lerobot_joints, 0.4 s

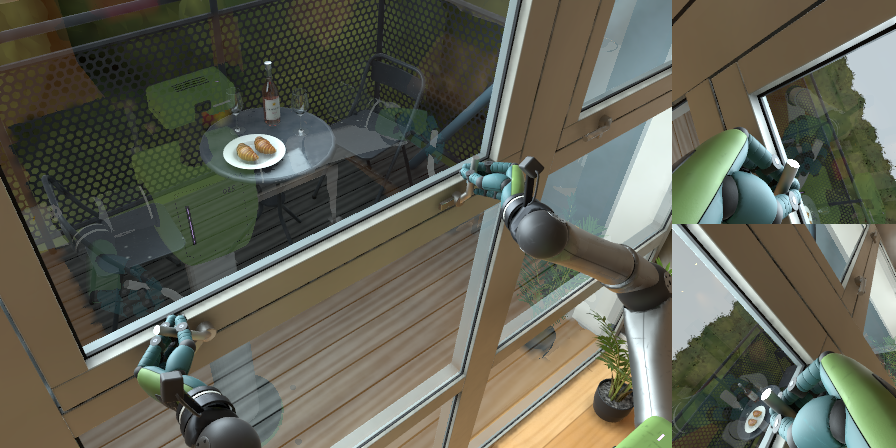R joints 123 45 -71 98 38 -105 138, 583 -308 1549, 97 9 -24, 9 -100 -1, 0, tips 16 42 123, 20 52 126, 4 49 125, -13 58 122, -27 55 108. L joints 135 56 -97 93 73 -53 147, 639 262 1532, 73 -68 0, -64 -69 36, 0, tips 19 -40 124, 22 -52 126, 5 -48 123, -12 -52 122, -28 -56 109. Camera 102 454 2180, 56 -51 -66, -67 -74 0
{"right_j1.pos": 122.7, "right_j2.pos": 45.1, "right_j3.pos": -71.3, "right_j4.pos": 98.2, "right_j5.pos": 38.1, "right_j6.pos": -105.3, "right_j7.pos": 138.3, "right_grip.pos": 0, "right_thumb_x.pos": 15.7, "right_thumb_y.pos": 42.3, "right_thumb_z.pos": 123.2, "right_index_x.pos": 20.5, "right_index_y.pos": 52.3, "right_index_z.pos": 126.0, "right_middle_x.pos": 4.2, "right_middle_y.pos": 49.0, "right_middle_z.pos": 124.7, "right_ring_x.pos": -12.9, "right_ring_y.pos": 57.6, "right_ring_z.pos": 122.1, "right_little_x.pos": -27.3, "right_little_y.pos": 55.3, "right_little_z.pos": 108.4, "left_j1.pos": 135.2, "left_j2.pos": 55.7, "left_j3.pos": -97.1, "left_j4.pos": 93.0, "left_j5.pos": 73.5, "left_j6.pos": -52.8, "left_j7.pos": 146.9, "left_grip.pos": 0, "left_thumb_x.pos": 18.6, "left_thumb_y.pos": -40.2, "left_thumb_z.pos": 123.7, "left_index_x.pos": 22.1, "left_index_y.pos": -52.3, "left_index_z.pos": 126.3, "left_middle_x.pos": 4.8, "left_middle_y.pos": -47.9, "left_middle_z.pos": 122.8, "left_ring_x.pos": -12.1, "left_ring_y.pos": -51.8, "left_ring_z.pos": 121.5, "left_little_x.pos": -27.6, "left_little_y.pos": -56.2, "left_little_z.pos": 108.8}

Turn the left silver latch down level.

{"right_j1.pos": 123.4, "right_j2.pos": 45.5, "right_j3.pos": -70.8, "right_j4.pos": 99.4, "right_j5.pos": 38.6, "right_j6.pos": -106.7, "right_j7.pos": 138.5, "right_grip.pos": 0, "right_thumb_x.pos": 18.6, "right_thumb_y.pos": 69.3, "right_thumb_z.pos": 109.2, "right_index_x.pos": 18.7, "right_index_y.pos": 32.4, "right_index_z.pos": 116.5, "right_middle_x.pos": 5.0, "right_middle_y.pos": 42.8, "right_middle_z.pos": 120.5, "right_ring_x.pos": -11.7, "right_ring_y.pos": 52.7, "right_ring_z.pos": 119.8, "right_little_x.pos": -27.2, "right_little_y.pos": 55.1, "right_little_z.pos": 108.4, "left_j1.pos": 131.2, "left_j2.pos": 62.4, "left_j3.pos": -97.3, "left_j4.pos": 98.7, "left_j5.pos": 71.6, "left_j6.pos": -46.5, "left_j7.pos": 162.0, "left_grip.pos": 0, "left_thumb_x.pos": 15.4, "left_thumb_y.pos": -55.9, "left_thumb_z.pos": 117.8, "left_index_x.pos": 20.2, "left_index_y.pos": -41.4, "left_index_z.pos": 122.3, "left_middle_x.pos": 4.7, "left_middle_y.pos": -47.1, "left_middle_z.pos": 122.7, "left_ring_x.pos": -12.3, "left_ring_y.pos": -50.0, "left_ring_z.pos": 120.7, "left_little_x.pos": -27.5, "left_little_y.pos": -56.1, "left_little_z.pos": 108.8}
